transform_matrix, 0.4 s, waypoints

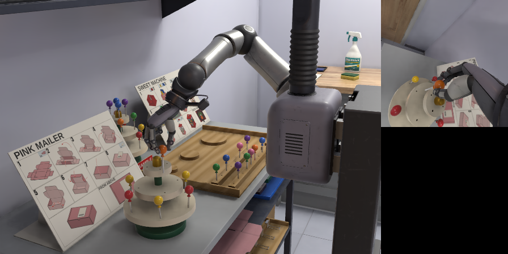R 381 127 265, 0 -1 -100, 68 73 -1, 17, tips 13 22 105, 21 52 106, 5 52 105, -9 37 47. Base. Camera -163 1025 676, 43 -84 -32, -90 -44 -3
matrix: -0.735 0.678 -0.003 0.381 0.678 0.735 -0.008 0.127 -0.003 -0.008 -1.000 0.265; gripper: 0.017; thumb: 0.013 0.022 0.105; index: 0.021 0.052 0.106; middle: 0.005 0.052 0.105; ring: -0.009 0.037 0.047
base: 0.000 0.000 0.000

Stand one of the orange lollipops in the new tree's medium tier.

matrix: -0.735 0.678 -0.001 0.381 0.678 0.735 -0.004 0.128 -0.002 -0.004 -1.000 0.247; gripper: 0.003; thumb: 0.016 0.044 0.098; index: 0.018 0.038 0.101; middle: 0.005 0.043 0.101
